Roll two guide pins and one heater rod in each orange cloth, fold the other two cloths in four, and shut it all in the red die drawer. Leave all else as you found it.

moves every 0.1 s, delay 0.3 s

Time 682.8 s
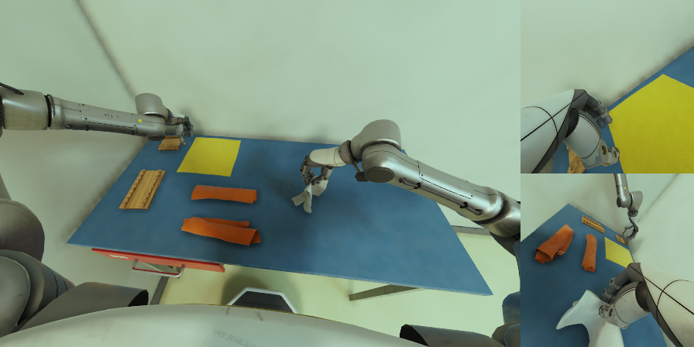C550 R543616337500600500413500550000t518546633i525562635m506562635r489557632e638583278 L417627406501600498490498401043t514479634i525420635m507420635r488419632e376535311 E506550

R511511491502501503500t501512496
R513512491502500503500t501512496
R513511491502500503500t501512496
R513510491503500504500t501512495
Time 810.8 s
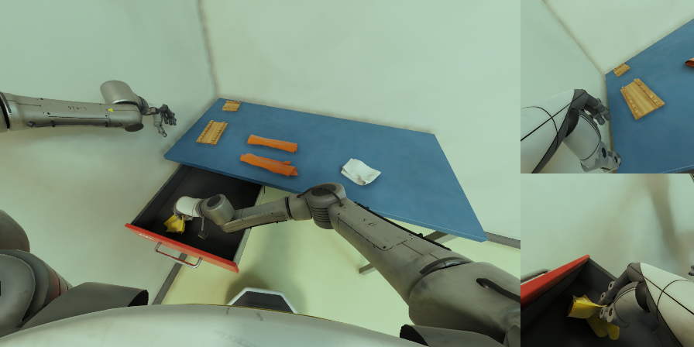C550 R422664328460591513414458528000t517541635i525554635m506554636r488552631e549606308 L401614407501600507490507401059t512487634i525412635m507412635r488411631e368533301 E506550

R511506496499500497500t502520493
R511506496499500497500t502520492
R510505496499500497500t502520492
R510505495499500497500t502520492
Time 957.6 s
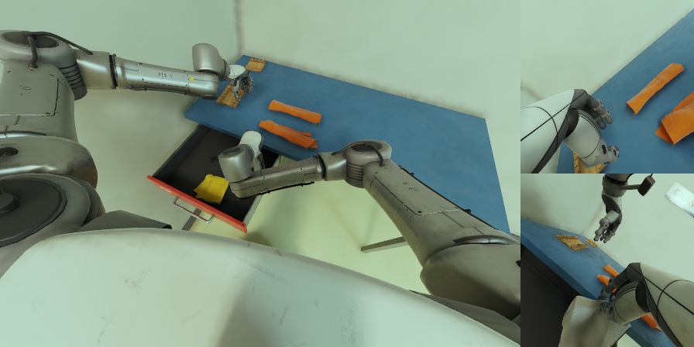C560 R493636356510595531528467590000t519552631i529563636m506561636r489555632e569593309 L483617412509599512444515418040t514477634i525421635m506422635r488421631e395548335 E514560

R498507495484498505500t504530482e503499500
R498507495484498505500t504530482
R498506495485499504500t504530482
R499504496491499503500t504530482
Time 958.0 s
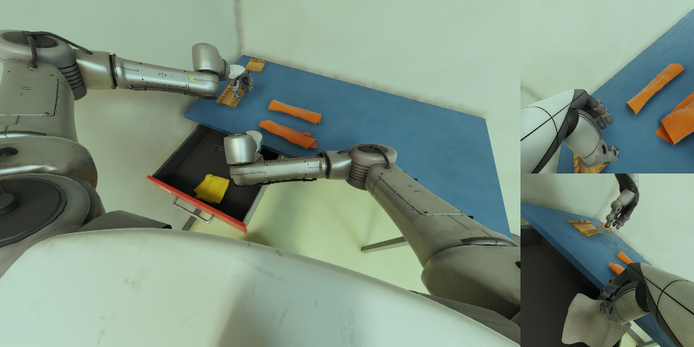C560 R492640353502600507526492596000t519552631i529563636m506561636r489555632e571594308 L483617412509599512444515418040t514477634i525421635m506422635r488421631e395548335 E514560

Rt504530482
R501498499500500500500t504530482
Rt504530482
R501499499t504530482
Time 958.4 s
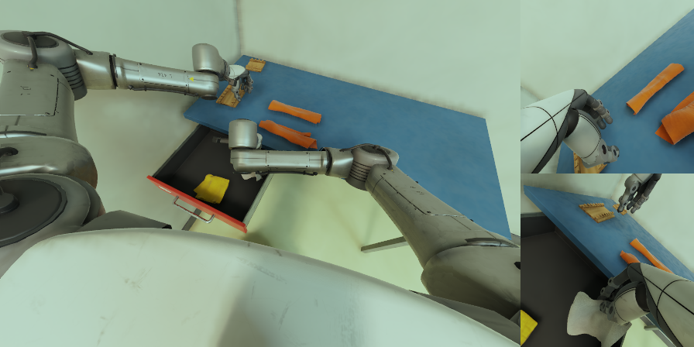C560 R490643351497599487524513596000t519552631i529563636m506561636r489555632e572595307 L483617412509599512444515418040t514477634i525421635m506422635r488421631e395548335 E514560

Rt504530482
Rt504530482
Rt504530482
Rt504530482
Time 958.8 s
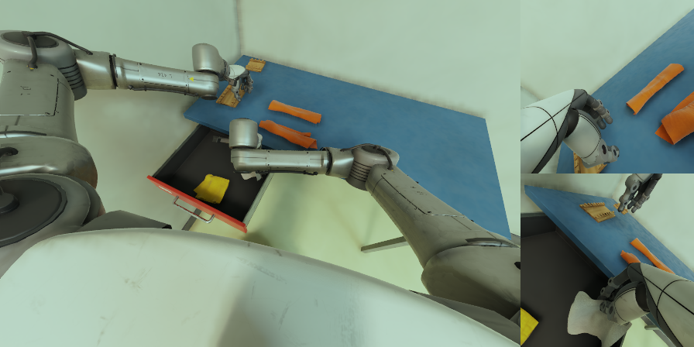C560 R490643351497599487524514596000t519552631i529563636m506561636r489555632e572595308 L483617412509599512444515418040t514477634i525421635m506422635r488421631e395548335 E514560

Rt504530482
Rt504530482
Rt504530482
Rt504530482
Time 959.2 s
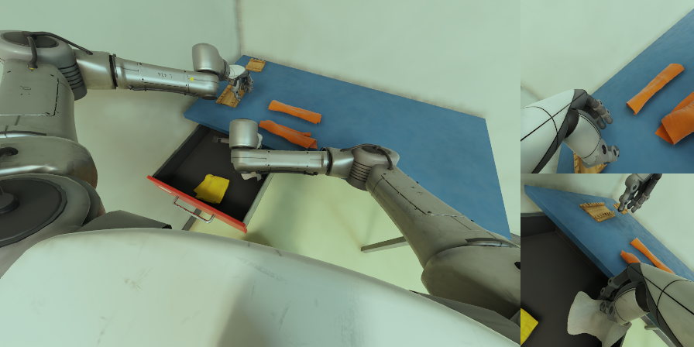C560 R490643351497599487524514596000t519552631i529563636m506561636r489555632e572595308 L483617412509599512444515418040t514477634i525421635m506422635r488421631e395548335 E514560

Rt504530482
R497500492500499500500t504530482
R492501483500497500500t504530482
R489501478500496500500t504530482
R489501477500496500500t504530482
R490502477500496500500t504530482e495503499
R490502479500496500500t504530482e495502500
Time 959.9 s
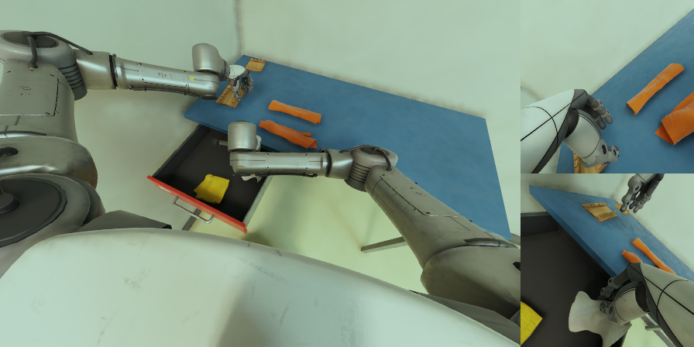C560 R489644348497599487522514597000t519552631i529563636m506561636r489555632e571596307 L483617412509599512444515418040t514477634i525421635m506422635r488421631e395548335 E514560

R491501481499497500500t504530482e494503499
R491501481499497500500t504530482e494504498
R491501480500497500500t504530482e494503498
R491500480500497500500t504530482
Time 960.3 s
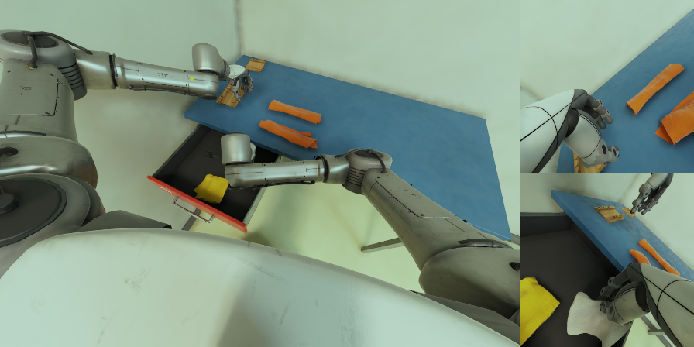C560 R484644339498599487516513598000t519552631i529563636m506561636r489555632e569598306 L483617412509599512444515418040t514477634i525421635m506422635r488421631e395548335 E514560

R492500481500497500500t504530482
R492501481t504530482
R492501481500498500500t504530482
R493500483500497500500t503530482e495497502
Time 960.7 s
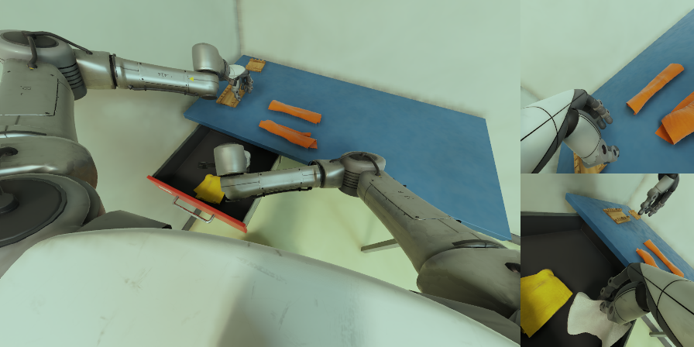C560 R480645331498599487512514598000t519552631i529563636m506561636r489555632e566599305 L483617412509599512444515418040t514477634i525421635m506422635r488421631e395548335 E514560

R494500486499497500500t503530482e497491507
R495501488499497500500t503530482e497490507
R497503492t503530482e499494504
R499504495498499501500t503530482
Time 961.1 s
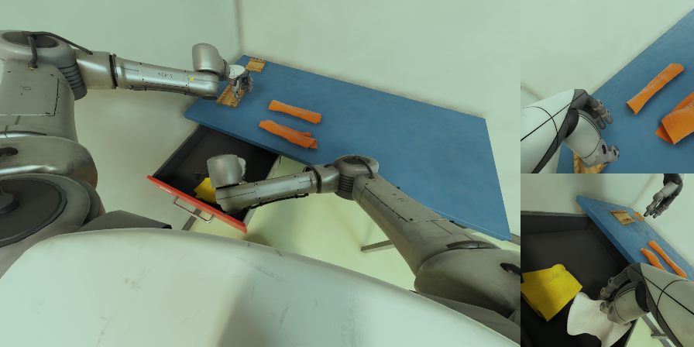C560 R477646323499599487509513599000t519552631i529563636m506561636r489555632e564601305 L483617412509599512444515418040t514477634i525421635m506422635r488421631e395548335 E514560

R500506497497500501500t503530482
R501508500496501500500t503530482
R503510504495503500500t503530482
R505510510494504501500t503530482
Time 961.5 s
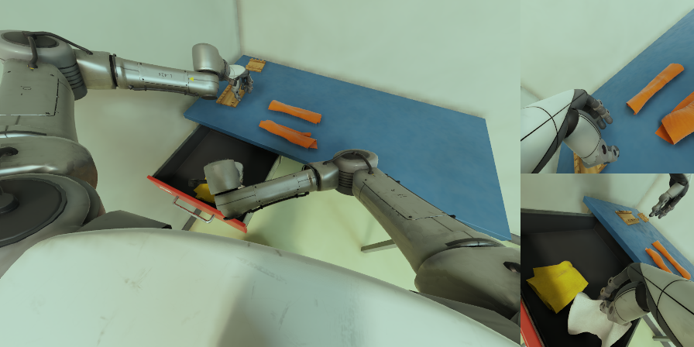C560 R475647320499599485506515599000t519552631i529563636m506561636r489555632e563598306 L483617412509599512444515418040t514477634i525421635m506422635r488421631e395548335 E514560

R508509514494505501500t503530482
R509507515495506501500t503530482
R510507515495506501500t503530482
R510507516496506501500t503530482
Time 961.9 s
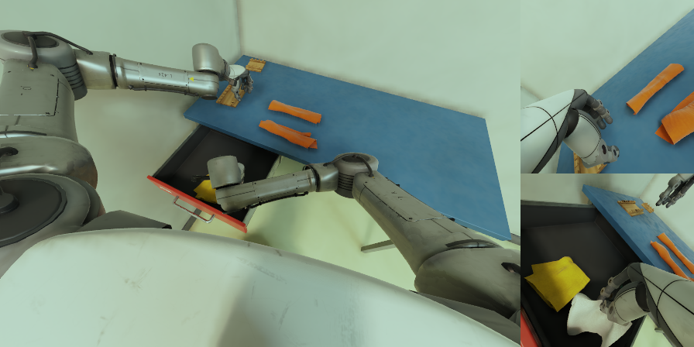C560 R476652322498597478509523597000t519552631i529563636m506561636r489555632e564600305 L483617412509599512444515418040t514477634i525421635m506422635r488421631e395548335 E514560

R509508515497506501500t503530482e504499501
R509509514497506501500t503530482e503499501
R509510514497506501500t503530482
R509512513498506501500t503530482
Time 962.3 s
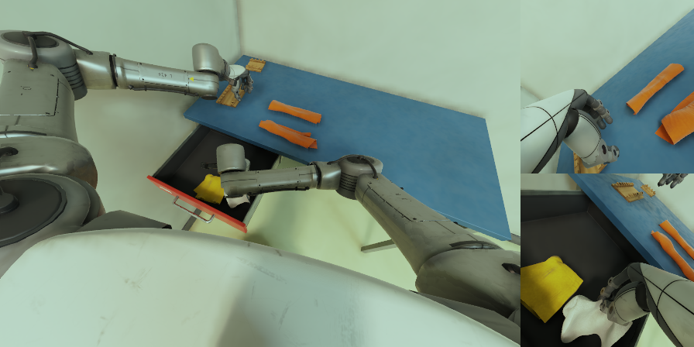C560 R479655329495595470517530594000t519552631i529563636m506561636r489555632e566601304 L483617412509599512444515418040t514477634i525421635m506422635r488421631e395548335 E514560

R509512512498506500500t503530482
R509511511499506500500t503530482
R508511511500505501500t503530482
R508511511500504501500t503530482
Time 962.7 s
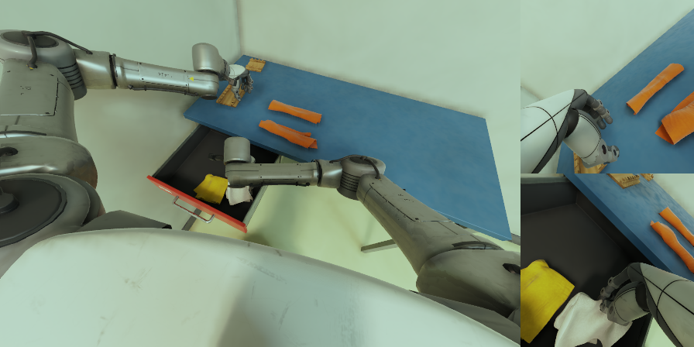C560 R482660335491594466525535590000t519552631i529563636m506561636r489555632e567602304 L483617412509599512444515418040t514477634i525421635m506422635r488421631e395548335 E514560

R508511510499504500500t503530482
R507510509499504500500t503530482
R506509508500504500500t503530482
R506507508501504500500t503530482
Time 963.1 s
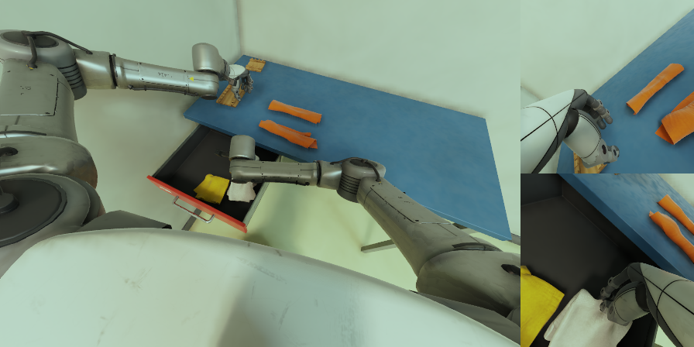C560 R486665340487593465531537588000t519552631i529563636m506561636r489555632e568603302 L483617412509599512444515418040t514477634i525421635m506422635r488421631e395548335 E514560

R506507508501503500500t503530482
R506506507501503500500t503530482
R505506506500503500500t504530482
R504505505500503500500t504530482e498498501
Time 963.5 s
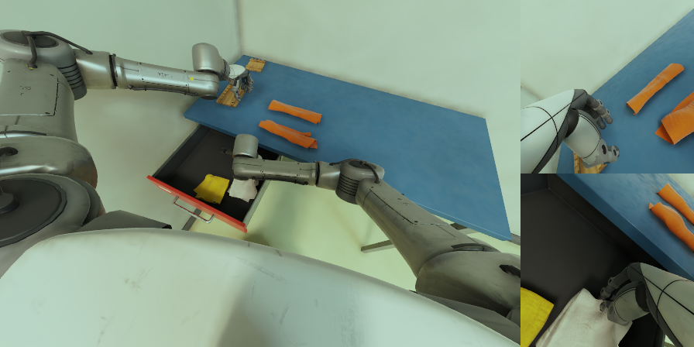C560 R488669344485593465536538585000t519552631i529563636m506561636r489555632e567604302 L483617412509599512444515418040t514477634i525421635m506422635r488421631e395548335 E514560

R503503503t504530482
R502500501501501500500t504530482
Rt504530482
Rt504530482
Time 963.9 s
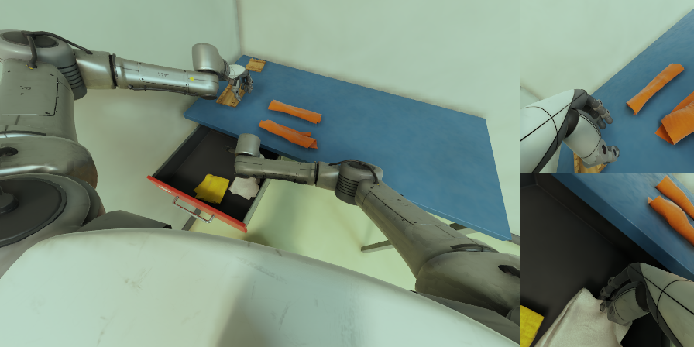C560 R490672348484593466540538584000t519552631i529563636m506561636r489555632e567604302 L483617412509599512444515418040t514477634i525421635m506422635r488421631e395548335 E514560

Rt504530482
Rt504530482
Rt504530482
R501499500501500500500t503527485i492477490m500488494
R501499501502500499500t500512494i494486494m500493496r500503500
R502499501504500498500t498493502i494496499m500499499r500507500
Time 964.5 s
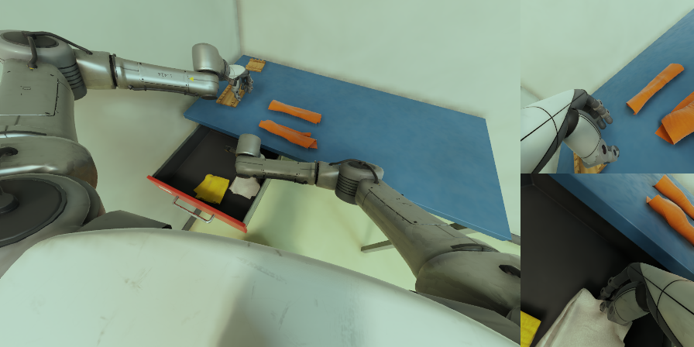C560 R490673348484593467541537583000t519552631i529563636m506561636r489555632e567604302 L483617412509599512444515418040t514477634i525421635m506422635r488421631e395548335 E514560

R502499501505500498500t497484503i493505500m500504499r500510500
R502499501504500498500t497486503i496499499m500501499r500505500
R502499502504500498500t497485502i498504499m500505500r500505500
R502499502504500498500t499495501i499502500m500501501r500501500
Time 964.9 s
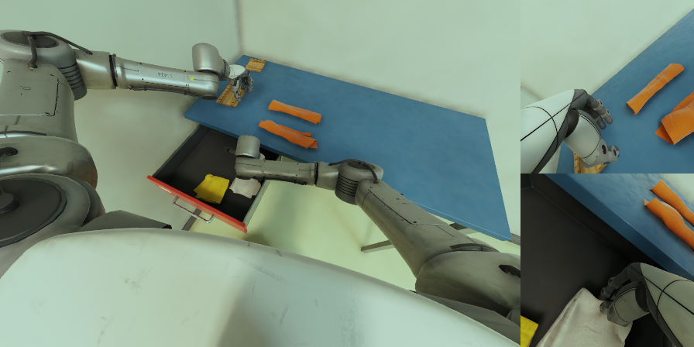C560 R491673349486594471541533585000t518549632i527563636m506561635r489560631e567604302 L483617412509599512444515418040t514477634i525421635m506422635r488421631e395548335 E514560

R502500501504500498500t499496500i500505500m500505500r500505500
R501500501505500498500m500503501r500503500
R501499501505500498500t499496500i501506500m500506500r500506500
R502499501504500498500t500499500i501502500m500502500r500502500
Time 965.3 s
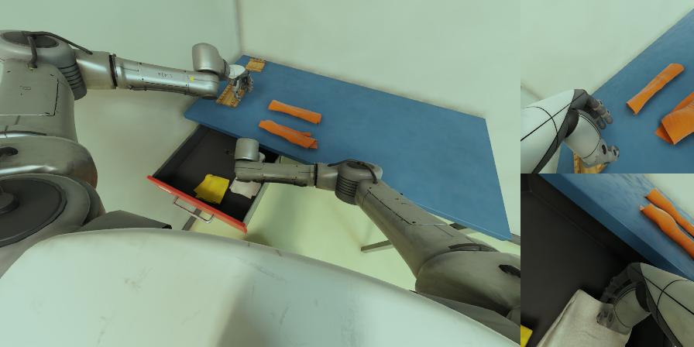C560 R491673351488596476542527587015t516534635i524565635m506565635r489565632e567604302 L483617412509599512444515418040t514477634i525421635m506422635r488421631e395548335 E514560

R502499502504500498500t499496500i500505500m500504500r500505500
R502499501503500498500t499494500i500506500m500506500r500507500
R501499500502500499500i500507500
Rm500504500
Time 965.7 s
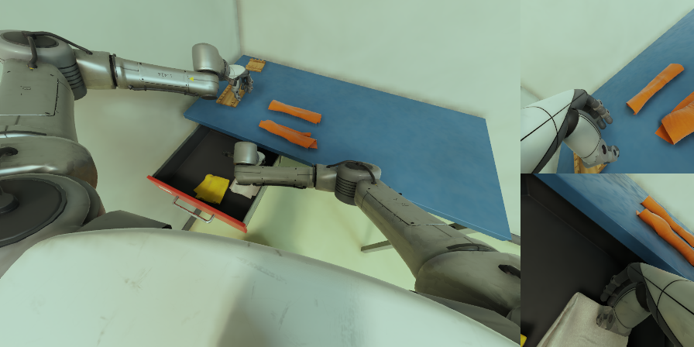C560 R492673352491598482543520588022t515531634i525570635m506570635r489570632e566605301 L483617412509599512444515418040t514477634i525421635m506422635r488421631e395548335 E514560

Rt500498500m500502500
hold
R501496499501500500500
R501492499502500499500
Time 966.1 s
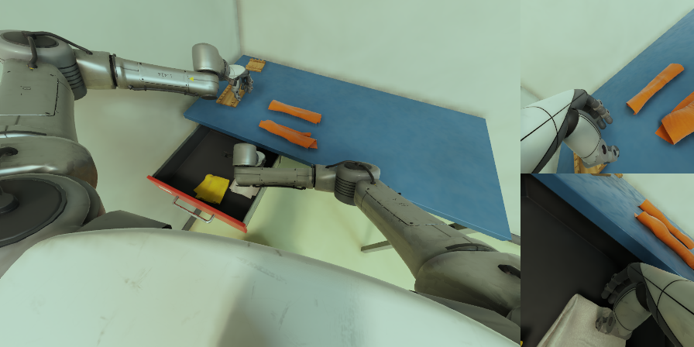C560 R492673353493599485543517589035t514526634i525577635m506576636r489577632e566605301 L483617412509599512444515418040t514477634i525421635m506422635r488421631e395548335 E514560

R501488499503500499500
R501486499504500498500e500493505
R501485499504500498500
R500484499504499498500
R500483498504497498500
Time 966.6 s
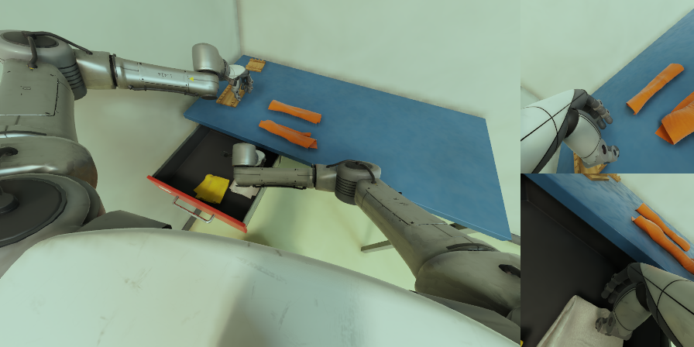C560 R492670353494599488544514589036t514525634i525577635m506577635r489577632e567603302 L483617412509599512444515418040t514477634i525421635m506422635r488421631e395548335 E514560

R500482498505496498500
R500480497505497498500
R500479497505497498500
R500483497503497498500e501491506
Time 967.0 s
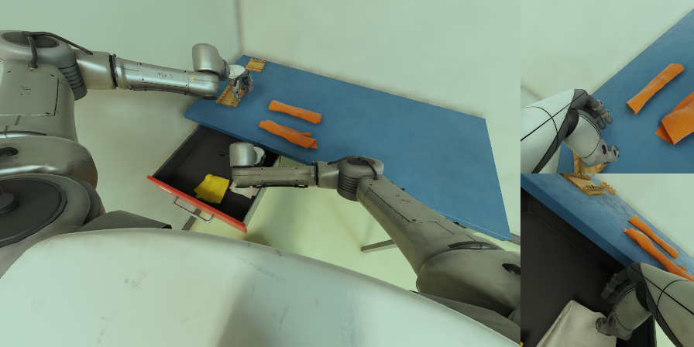C560 R492664353497600493542507590036t514525634i525577635m506577635r489577632e567602304 L483617412509599512444515418040t514477634i525421635m506422635r488421631e395548335 E514560

R500491498
hold
hold
hold
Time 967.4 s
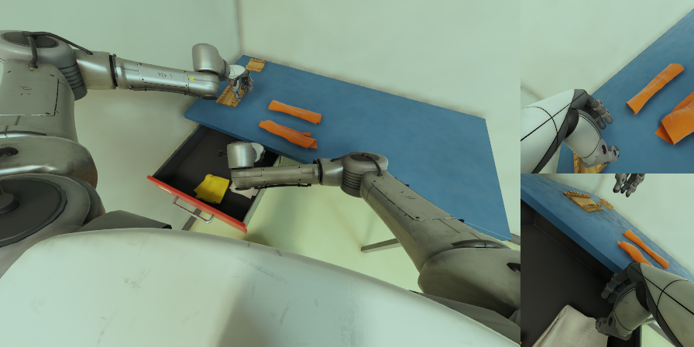C560 R492656352500600500538500593036t514525634i525577635m506577635r489577632e569599305 L483617412509599512444515418040t514477634i525421635m506422635r488421631e395548335 E514560

R497503490
R494507482
R493509480501499500500
R494510482
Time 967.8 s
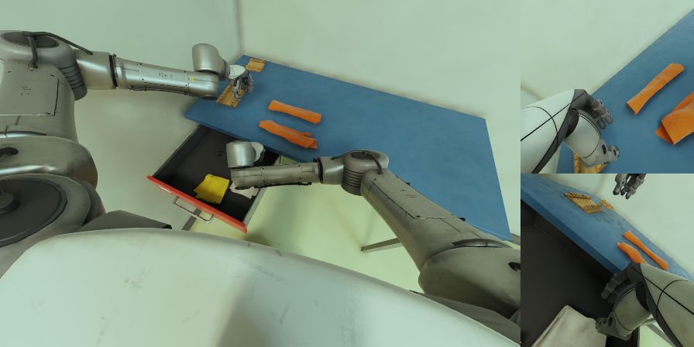C560 R492656352500600500538500593036t514525634i525577635m506577635r489577632e569598306 L483617412509599512444515418040t514477634i525421635m506422635r488421631e395548335 E514560

R495510484e495506496
R495510485e496505497
R496510487
R496510489500499500500
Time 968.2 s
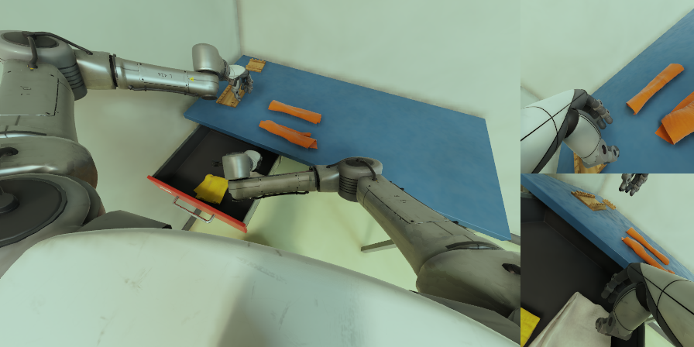C560 R489661344500600501537499593036t514525634i525577635m506577635r489577632e566603303 L483617412509599512444515418040t514477634i525421635m506422635r488421631e395548335 E514560

R497511491
R498511492
R499511493
R499512494
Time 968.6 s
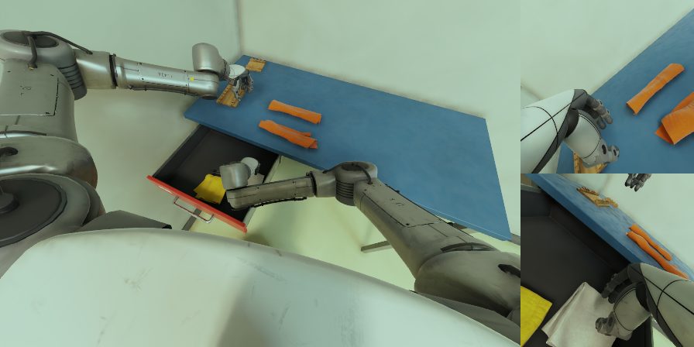C560 R487665340500600501536499593036t514525634i525577635m506577635r489577632e565605301 L483617412509599512444515418040t514477634i525421635m506422635r488421631e395548335 E514560

R500511496
R500508497
R500506498
R500506499
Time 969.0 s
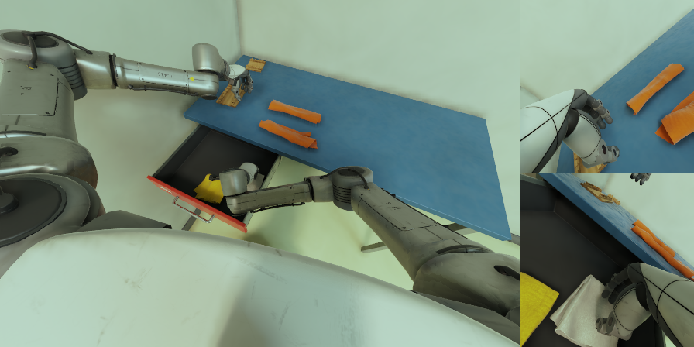C560 R486670337500600500536499593036t514525634i525577635m506577635r489577632e564608299 L483617412509599512444515418040t514477634i525421635m506422635r488421631e395548335 E514560

R501505499
R501505499e499499501
R501504499
R500503499
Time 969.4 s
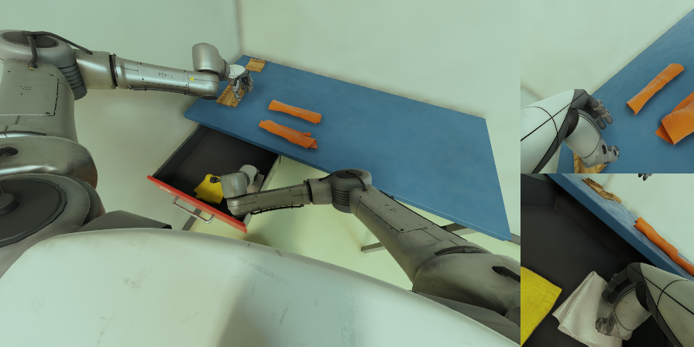C560 R486674337500600500536499593036t514525634i525577635m506577635r489577632e563609298 L483617412509599512444515418040t514477634i525421635m506422635r488421631e395548335 E514560

R500502499
R501501499
R501501499
hold
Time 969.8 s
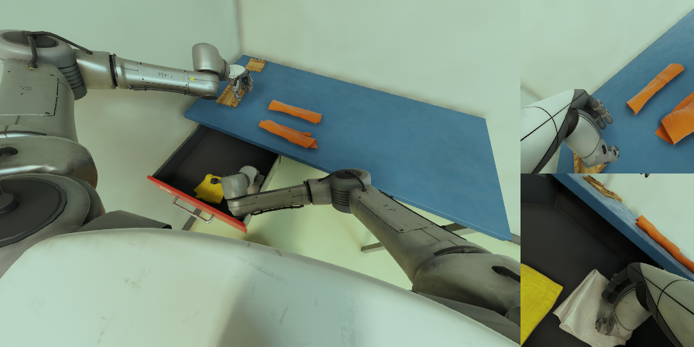C560 R486675337500600500536499593036t514525634i525577635m506577635r489577632e563609298 L483617412509599512444515418040t514477634i525421635m506422635r488421631e395548335 E514560

hold
R500500497t500499500
R499501496
R499501494
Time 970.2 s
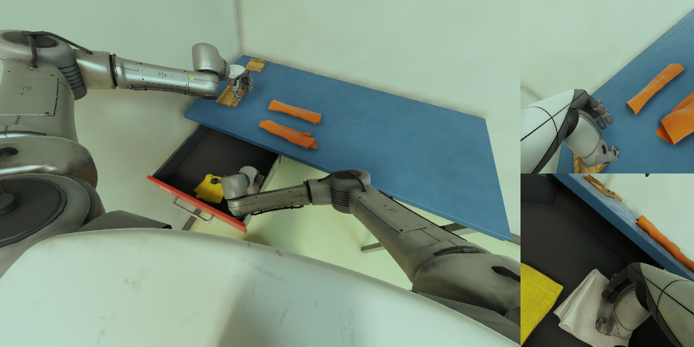C560 R486676337500600500536500593035t514525634i525577635m506577635r489577632e563609298 L483617412509599512444515418040t514477634i525421635m506422635r488421631e395548335 E514560

R499500493
R498501492t500497500
R498501492
R498501491t499496500
